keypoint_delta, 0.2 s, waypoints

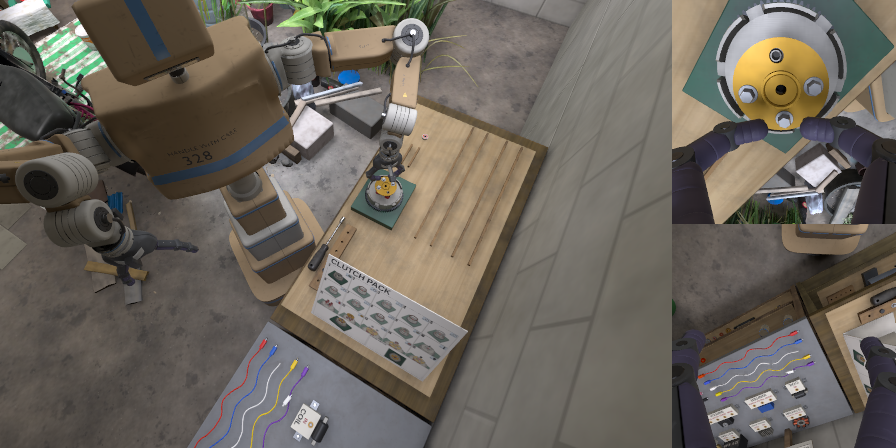R -412 687 197, 0 100 0, 87 0 49, 126, tips 0 -74 146, 0 74 147. L 129 999 588, 0 100 0, -99 0 -17, 23, tips 0 20 130, 0 -20 131. Base. Camera 1961, -4 92 39, 100 4 0

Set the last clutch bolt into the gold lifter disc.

R500500500 L488486484504500498495500497t500500500i500499500 B500500500
